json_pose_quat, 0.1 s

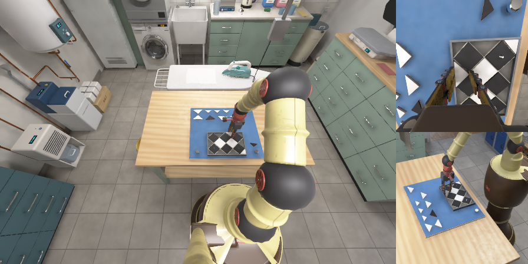R 553 -56 941, -1 0 -100, -100 0 1, 38. Base. Camera 46 191 1809, 51 0 -86, 0 -100 0
{"arm": {"position": [0.553, -0.056, 0.941], "rotation": [0.003, 0.707, -0.707, -0.002], "gripper": 0.038}, "base": [0.000, 0.000, 0.000]}

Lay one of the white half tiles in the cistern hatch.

{"arm": {"position": [0.555, -0.056, 0.938], "rotation": [0.002, 0.707, -0.707, -0.001], "gripper": 0.034}}
